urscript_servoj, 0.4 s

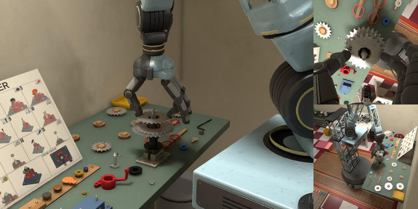R joints -38 23 -52 132 29 34 114, 521 -75 158, 3 -5 -100, -87 -50 0, 70, tips 0 -48 173, 30 95 176, 0 46 175, -30 94 176. Torso joints 510. Camera -206 791 618, 60 -72 -36, -77 -64 0
servoj([-0.6626, 0.4086, -0.9092, 2.3109, 0.5044, 0.5876, 1.9966])
rq_move(137)
set_thumb([0.000, -0.048, 0.173])
set_index([0.030, 0.095, 0.176])
set_middle([0.000, 0.046, 0.175])
set_ring([-0.030, 0.094, 0.176])
set_torso([0.510])

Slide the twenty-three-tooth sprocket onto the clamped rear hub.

servoj([-0.6573, 0.4107, -0.9000, 2.3169, 0.5117, 0.5714, 1.9854])
rq_move(163)
set_thumb([0.000, -0.036, 0.171])
set_middle([0.000, 0.028, 0.171])
